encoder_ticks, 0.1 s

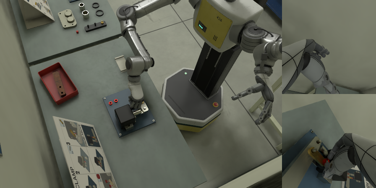R joints 69 31 -69 98 55 -53 -2, 689 66 88, 35 -7 -94, 19 98 0, 2, tips 17 37 122, 18 65 123, 7 47 80, -11 44 71. L joints 91 122 -56 136 -112 91 -23, 447 479 442, 89 2 -45, 10 -98 15, 104, tips 9 10 133, 25 -112 135, 6 -113 135, -11 -113 131. Torso joints 717. Base. Camera 1030 559 1282, -30 -38 -87, -81 59 3
2834,2405,1263,3161,2675,1447,2029,2,17,37,122,18,65,123,7,47,80,-11,44,71,3079,3432,1412,3600,769,3078,1787,104,9,10,133,25,-112,135,6,-113,135,-11,-113,131,717,0,0,2048

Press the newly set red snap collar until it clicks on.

2834,2405,1262,3160,2675,1448,2029,1,19,59,112,23,45,112,7,47,77,-11,44,68,3079,3432,1412,3599,769,3078,1787,104,9,10,133,25,-112,135,6,-113,135,-11,-113,131,717,0,0,2048
